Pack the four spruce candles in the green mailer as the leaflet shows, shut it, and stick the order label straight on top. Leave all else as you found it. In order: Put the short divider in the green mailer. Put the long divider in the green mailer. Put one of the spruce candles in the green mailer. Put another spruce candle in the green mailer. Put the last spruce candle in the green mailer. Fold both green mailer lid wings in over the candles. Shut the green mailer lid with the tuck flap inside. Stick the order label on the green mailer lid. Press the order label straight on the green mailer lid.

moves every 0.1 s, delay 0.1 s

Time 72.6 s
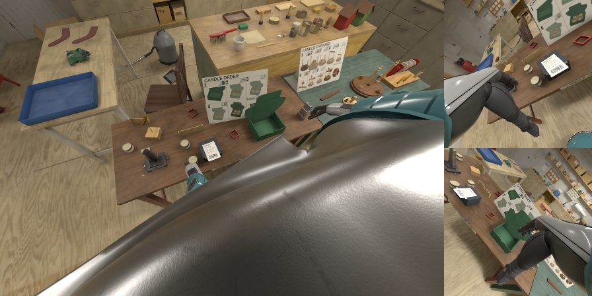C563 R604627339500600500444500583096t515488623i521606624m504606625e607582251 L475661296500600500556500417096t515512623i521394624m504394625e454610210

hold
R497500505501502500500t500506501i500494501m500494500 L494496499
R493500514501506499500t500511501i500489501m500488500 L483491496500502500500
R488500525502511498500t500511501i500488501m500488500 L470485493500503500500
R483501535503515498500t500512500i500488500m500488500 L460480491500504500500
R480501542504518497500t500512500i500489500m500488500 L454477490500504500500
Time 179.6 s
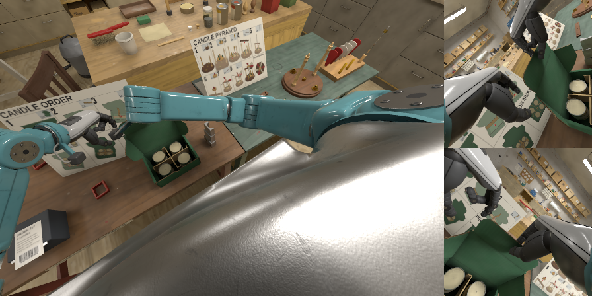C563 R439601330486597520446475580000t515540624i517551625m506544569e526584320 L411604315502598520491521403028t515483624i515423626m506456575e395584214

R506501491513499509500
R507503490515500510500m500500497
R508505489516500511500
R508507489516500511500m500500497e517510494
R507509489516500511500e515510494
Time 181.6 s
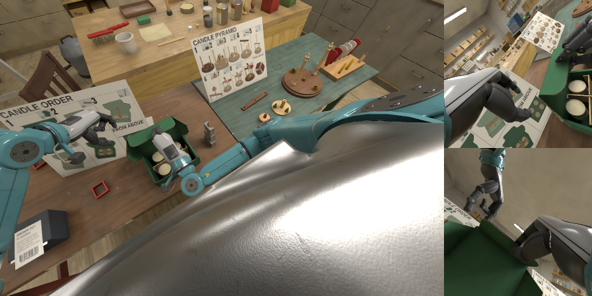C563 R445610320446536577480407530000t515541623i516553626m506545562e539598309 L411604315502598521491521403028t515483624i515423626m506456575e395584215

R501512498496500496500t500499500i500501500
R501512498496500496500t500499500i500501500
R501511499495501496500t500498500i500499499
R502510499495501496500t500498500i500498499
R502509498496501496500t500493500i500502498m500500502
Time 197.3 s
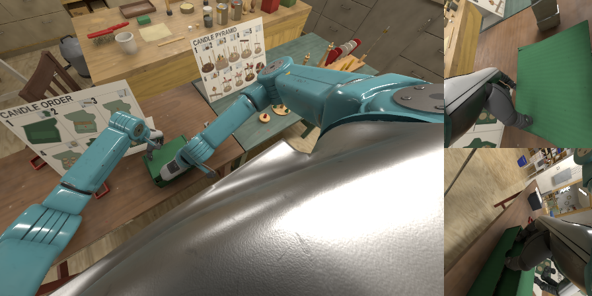C563 R456642296483594530413500450029t515517624i515577625m506544575e539570334 L433644319480592467485464408045t512494624i515412625m506456569e414585244

R502499497 L501506498505498499500
R503495494 L501506497506497499500m500500502
R505490491 L500506496508497498500t504502500i500499500
R508486489 L500505497509497498500
R507484491i501500500 L500504498508498499500
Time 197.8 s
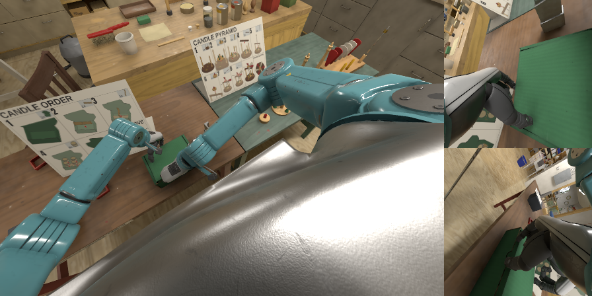C563 R458640293483594530413500450029t515517624i514577625m506544575e541571334 L433645318483595476488474404047t512496624i515410625m506456572e413588238

R504485494 L500504498506499499500t503502500i500498500m500500502
R502487496 L500504499505499499500
R502488497 L500505498505499500500t504500501m500500502
R501492498
Lt505499501
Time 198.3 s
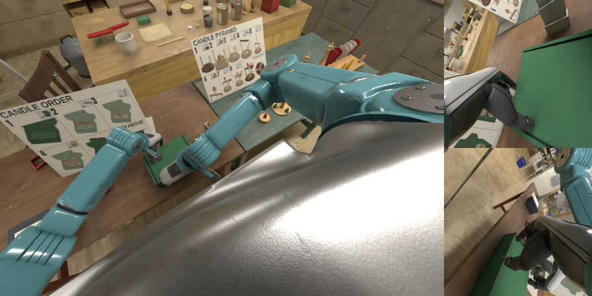C563 R460633290483594531413500450029t515517624i515577625m506544575e541568335 L433646318484597485490483402052t512499624i515409625m506456574e411590235

Lt506499501
Lt506498501
Lt506498501
Lt507498500
L500500498t507498500
L499489498501499499500t508498500
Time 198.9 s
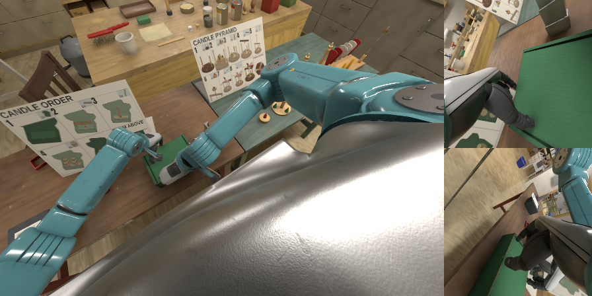C563 R460632290483594531413500450029t515517624i515577625m506544575e541568335 L433645318484597484490482402051t513498624i515409625m506456574e411590235

L499477499
L499468499t498500500
R500494500 L494467491504498499500t495500500
R500484501e498488505 L484471478509496499500t495501500e475497468
R501476509500501500500e502480509 L474480465513494498500
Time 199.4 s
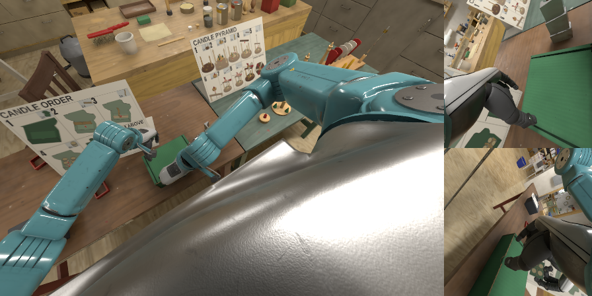C563 R460631290482594530413500450029t515517624i515577625m506544575e541566336 L431632315485598489492488401050t517497624i515409625m506456574e404587228

R504472522500503500500e512473512 L470488458514493498500
R509473534500504500500 L469493455514492498500
R514476541500503500500 L469496455515492499500
R518480543500503499500 L468499455515492499500
R520482543500503499500 L467500454515492500500
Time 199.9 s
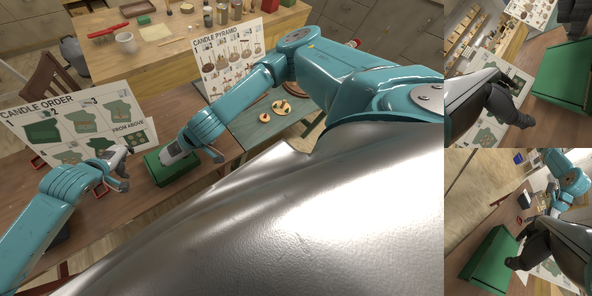C563 R465617305484594531411500455029t515517624i515577625m506544575e553551342 L416627294488598513506514401051t515498624i515409625m506456574e394584192

R521484543500504500500 L467502454515492500500
R523485544500504500500 L468502455515493501500
R524486542500503500500 L470503457514493501500e507471446
R523488538500503500500 L473503460513494501500e513477454
R523489535500503500500 L474504462513494502500e525490457
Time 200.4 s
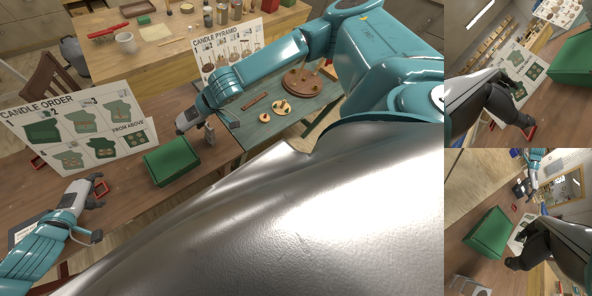C563 R477609327485594532408499460029t515517624i515577625m506544575e572539340 L399627272484592537518540410051t515498624i515409625m506456574e396571162

R526489534500503499500 L474505462513494502500
R531488534500503499500 L474505461512493502500
R535487529500504499500 L477505465509494502500
R536488521500503500500 L482504473507495502500
R531491510500502500500 L490503485
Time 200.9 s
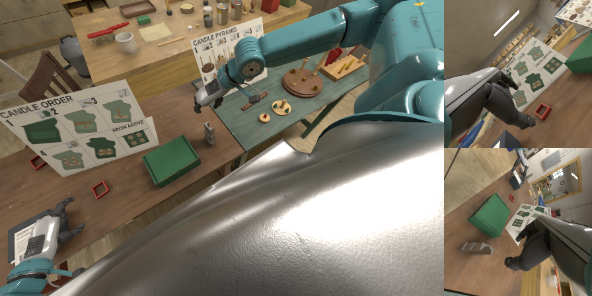C563 R494602345487594533406499466029t515517624i515577625m506544575e590534333 L386628254477581554525559423051t515498624i515409625m506456574e422578145

R523495501500502499500 L496502495501498501500
R512497497
hold
hold
R500501501500500500500
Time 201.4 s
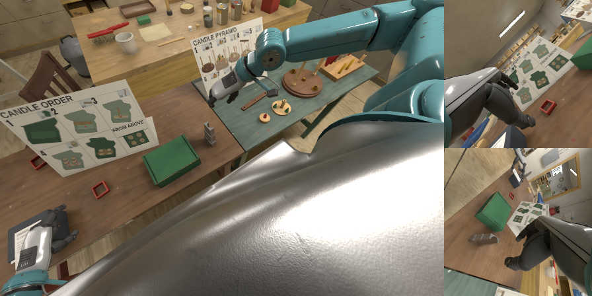C563 R501600345489594533405500467029t515517624i515577625m506544575e596534328 L385628252476580555526560424051t515498624i515409625m506456574e426580144

hold
R500500500
hold
Lt500501500i501498500m500500504
Lt500506500i503494500m499496521
Lt500510500i505492500m498474543
Lt500510499i505491499m498448545
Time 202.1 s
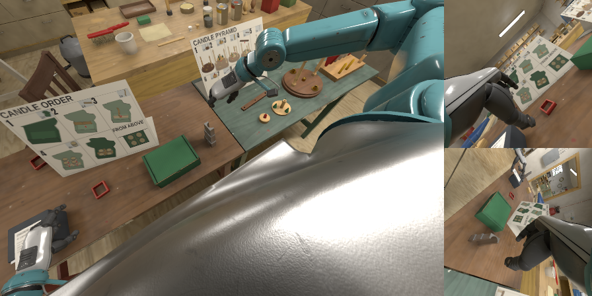C563 R501600345489594533405500467029t515517624i515577625m506544575e596534328 L385628252476580555526560424056t515501625i517405626m506456587e426580144

Lt500509499i503494500m499447530
hold
Li501498500m500481500
Li501497499m500490499
hold
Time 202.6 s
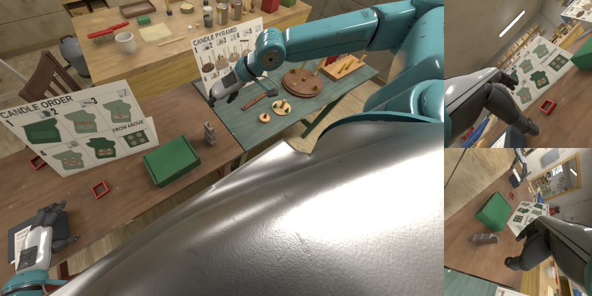C563 R501600345489594533405500467029t515517624i515577625m506544575e596534328 L385628252476580555526560424096t515512623i521396625m504398626e426580144

L500500499t500496501i500501500m500501500
L496499494502500500500t500487502i500506501m500509500
L491498486504499501500t500482501i500511500m500512500
L484497476506497502500t500485501m500512500
L479495469509495503500t500488500m500512500
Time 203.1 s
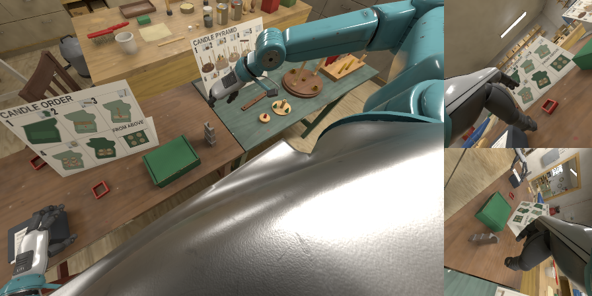C563 R501600345489594533405500467029t515517624i515577625m506544575e596534328 L382627248475578557526563427078t515498624i521406627m504404625e435583144

L476495463511495503500t500488500i500506499m500512500
L474496461511495504500t500486500i500511500m500512500
L473498460511495504500t500488500i500512500m500512500
L473501461511494504500t500490500i500512500m500512500
L475506463511494504500t500492500i500512500m500512500
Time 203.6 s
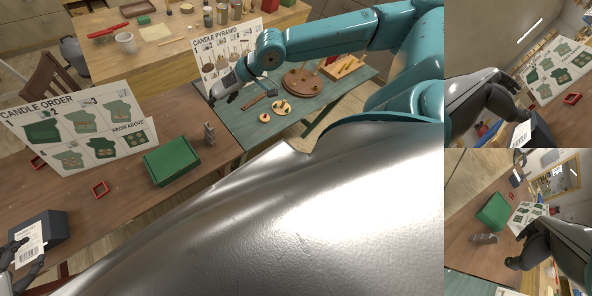C563 R501600345489594533405500467029t515517624i515577625m506544575e596534328 L369625229464564568528577443045t515480625i521419625m504422625e450593151

L477511466510495504500t500498500i500512500m500505500e497517521
Re499497501 L482514474508496504500t500498500i500505500m500505500
L488516484505497503500t500501500m500501500
L494511492503498501500t500496499i500502499m500502499
L498505497t500498500i500502500m500502500
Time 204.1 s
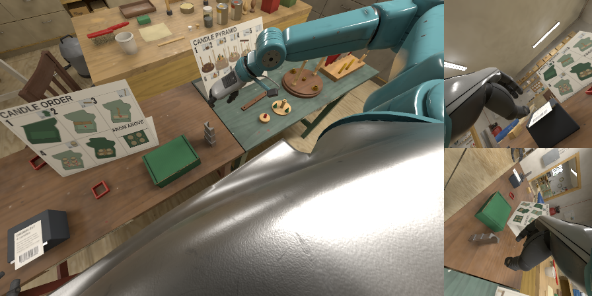C563 R501600345489594533405500467029t515517624i515577625m506544575e596533328 L359630215455550574526586457030t515476625i521430625m504431625e447599160

Lt500496499i500503500
Lt501492498i500505499m500503499
Lt500501500i500501500m500501500
L499506503t500502501i500499500
L497514506m500499501
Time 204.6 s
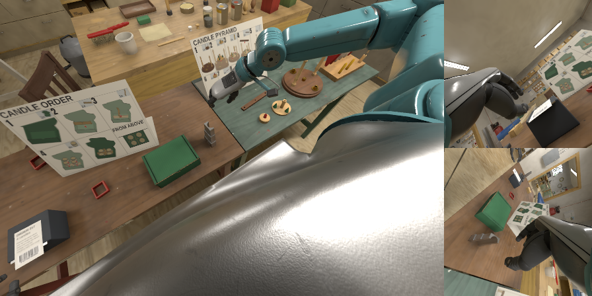C563 R501600345489594533405500467029t515517624i515577625m506544575e596533328 L359631215455550574526587457022t516471623i521435625m504434625e447599161

L496520508500499501500
L496522509
L496521510499499500500
L494516510
L493510511
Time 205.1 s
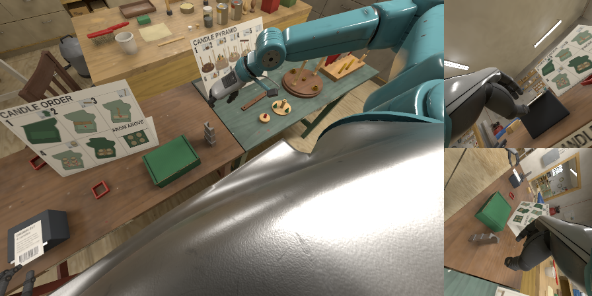C563 R501600345489594533405500467029t515517624i515577625m506544575e596533328 L357641220454550573526587457026t515474625i521433625m504433625e441603168

L492505512
L492502512
L493501511
L495500508
hold
